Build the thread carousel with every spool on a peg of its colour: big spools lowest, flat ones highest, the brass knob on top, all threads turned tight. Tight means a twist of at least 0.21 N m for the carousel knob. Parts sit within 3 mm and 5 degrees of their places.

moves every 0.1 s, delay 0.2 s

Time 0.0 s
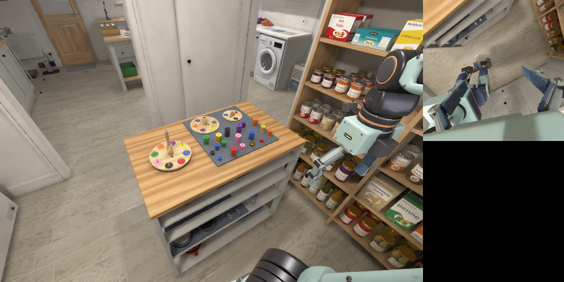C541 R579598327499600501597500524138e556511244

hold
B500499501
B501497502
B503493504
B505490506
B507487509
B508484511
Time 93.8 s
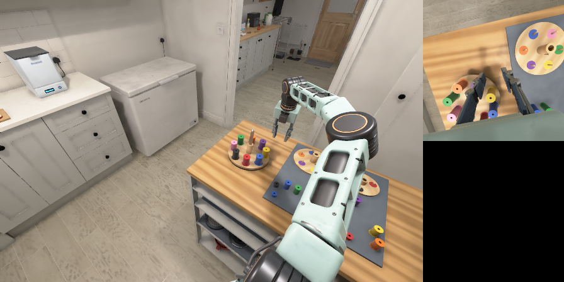C541 R588646427509598515583500445045e580568330

R547502479499497500500
R546503480499496500500
R546503480500497500500
R544502480500497500500
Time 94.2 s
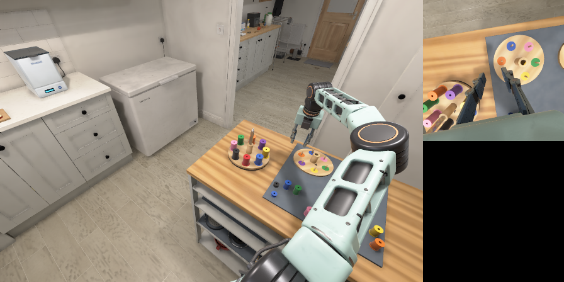C541 R609647418508599515586500450045e589570321

R536501484
R524501489500499499500
R514501494
hold
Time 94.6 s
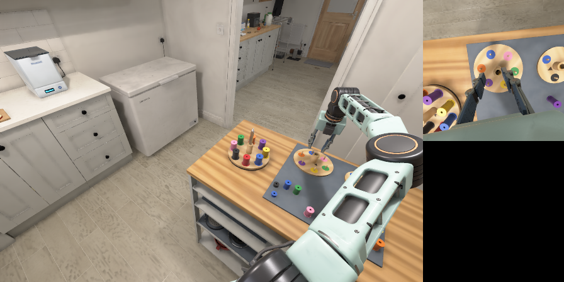C541 R625648411508598516588500453045e594572316

hold
R500500500
hold
R499503500
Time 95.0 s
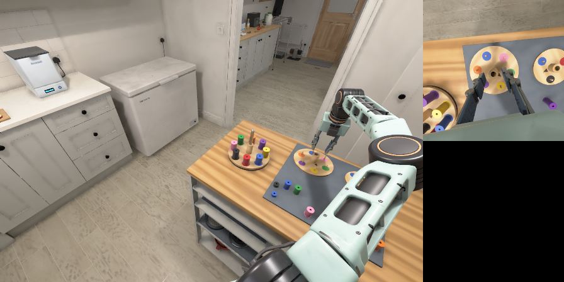C541 R626648411508598516588500453045e594572316

R497509500
R497518500
R498526500
R498528500
R499522500
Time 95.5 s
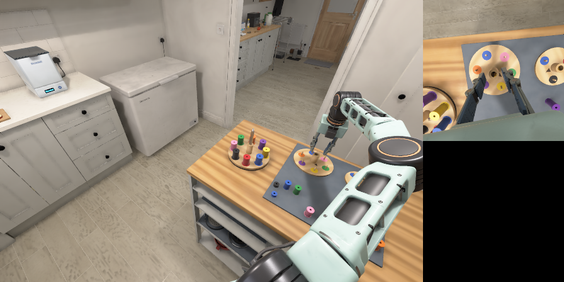C541 R625653411509598515588500452045e595575316

R500513500500500500479
R500507500
hold
hold
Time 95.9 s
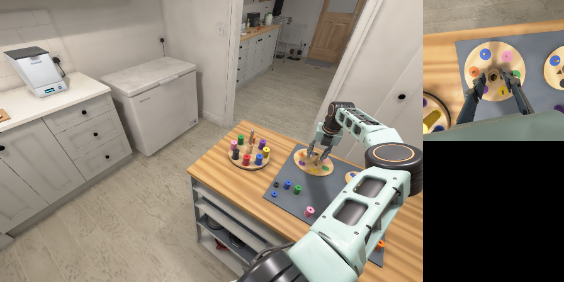C541 R625662411508598515588500452043e596578316

hold
hold
R500499500500500500494
hold
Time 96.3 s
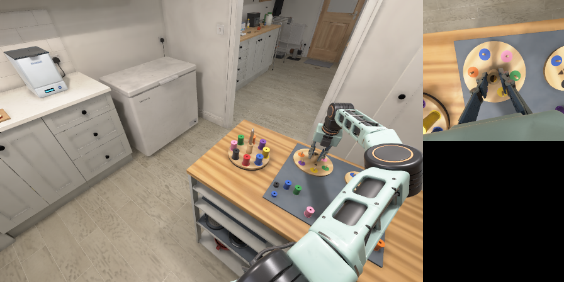C541 R625662411508598515588500452029e596578316

hold
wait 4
R500491499
R498482500
R491474501500501500500
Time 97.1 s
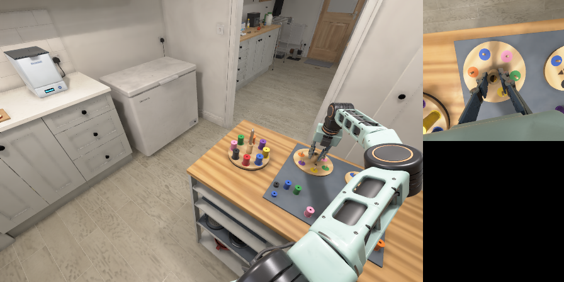C541 R625662411508598515588500452029e596577316

R483470503500502500500
R474469505500506500500
R466469507500511500500
R460469508500515500500
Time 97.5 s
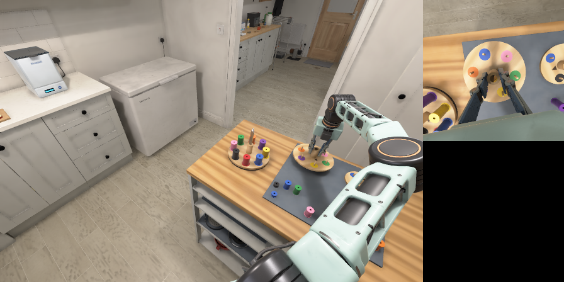C541 R619650411509598515587500450029e594569316

R456469509500518500500
R455469509500521500500
R456470509500522501500
R456469508500523501500
